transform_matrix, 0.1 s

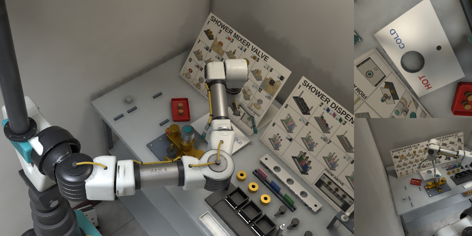R 673 -220 62, 3 0 -100, -44 90 -2, 175, tips 0 -113 189, 99 57 188, -99 57 188. Camera -202 -833 1417, 43 44 -79, 75 -66 4
matrix: -0.898 -0.439 0.034 0.673 -0.439 0.898 -0.002 -0.220 -0.030 -0.017 -0.999 0.062; gripper: 0.175; thumb: 0.000 -0.113 0.189; index: 0.099 0.057 0.188; middle: -0.099 0.057 0.188

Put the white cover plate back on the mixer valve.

matrix: -0.894 -0.447 0.038 0.674 -0.447 0.894 -0.008 -0.219 -0.031 -0.024 -0.999 0.045; thumb: 0.000 -0.108 0.193; index: 0.094 0.054 0.192; middle: -0.094 0.054 0.192
